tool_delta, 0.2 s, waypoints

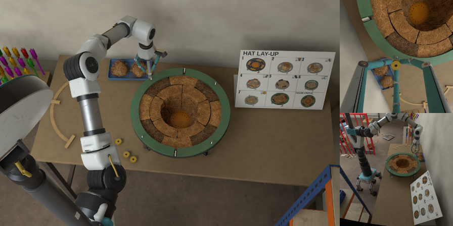R -132 1567 1062, 0 100 0, -78 0 -63, 23, tips 0 -19 199, 15 9 199, -16 9 199. Base. Camera 1748, -2 88 47, 100 2 0

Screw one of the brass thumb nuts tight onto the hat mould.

R504499512501500500485t500510497i488492495m513492496 B500500500
